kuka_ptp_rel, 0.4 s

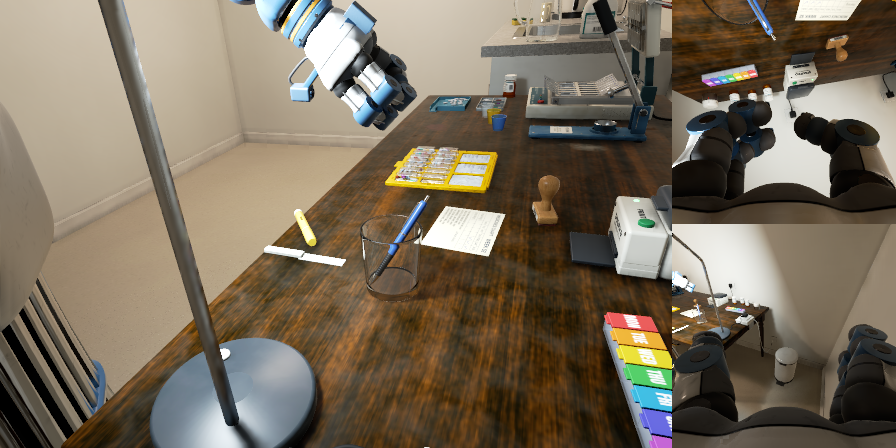R joints 48 31 4 105 62 83 -59, 440 -301 416, 45 89 -7, 89 -45 3, 115, tips 0 -72 116, 15 70 117, -15 70 117. L joints 97 25 26 129 -1 -36 -125, 197 635 253, 35 64 -68, -77 61 18, 18, tips 0 21 108, 15 -20 109, -15 -19 109. Torso joints 292. Camera 640 392 354, -84 29 -46, 37 93 -8

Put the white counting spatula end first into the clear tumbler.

R: PTP_REL {A1 0.02, A2 -0.07, A3 0.00, A4 0.11, A5 0.00, A6 0.00, A7 -0.07}
L: PTP_REL {A1 8.97, A2 0.06, A3 3.82, A4 7.27, A5 -7.95, A6 -7.75, A7 13.56}
L: GRIP(23.2)
L: SET_thumb({thumb_x 0.0, thumb_y 2.9, thumb_z 0.0})
L: SET_index({index_x 0.0, index_y -1.9, index_z 0.0})
L: SET_middle({middle_x 0.0, middle_y -3.3, middle_z 0.1})
